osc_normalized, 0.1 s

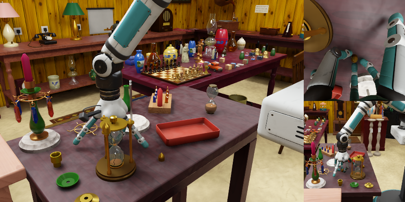R 594 267 15, 0 0 -100, 70 -71 0, 30, tips 0 -23 147, 108 -35 134, 14 19 147, -13 19 147, -109 -36 132. Camera -24 628 433, 71 -60 -37, -65 -76 0

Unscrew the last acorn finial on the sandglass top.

[0.000, 0.000, 0.000, 0.000, 0.000, 0.000, 0.62, 0.000, 0.000, 0.000, 0.000, 0.000, 0.000, 0.000, 0.000, 0.000, 0.000, 0.000, 0.000, 0.000, 0.000, 0.000]
